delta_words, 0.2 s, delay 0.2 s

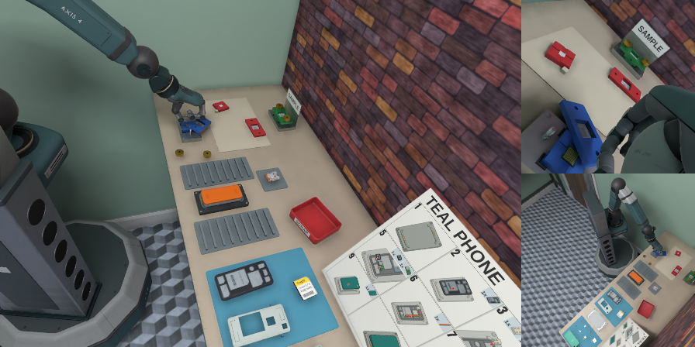R -122 615 761, 1 100 -1, 94 -1 34, 0, tips 17 38 106, 19 52 108, 6 44 74. Base. Camera 665, 11 72 68, 99 -15 0

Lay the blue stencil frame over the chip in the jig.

R right 8 up 19 away 8 ccw 1t501504498i501496497m500500499 B500500500
